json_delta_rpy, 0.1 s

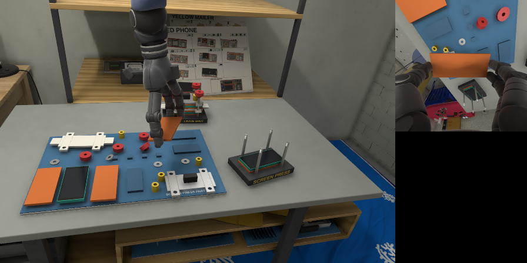R 712 -46 148, -15 -11 -98, 66 -75 -1, 123, tips 0 -75 176, 15 69 178, -15 71 178. Base. Camera 170 296 522, 66 -54 -52, -60 -80 7

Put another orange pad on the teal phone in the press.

{"arm": {"position": {"x": -12.1, "y": -20.5, "z": 4.3}, "rotation": {"roll": 0.5, "pitch": -0.8, "yaw": -5.0}, "grip": 0.71}}
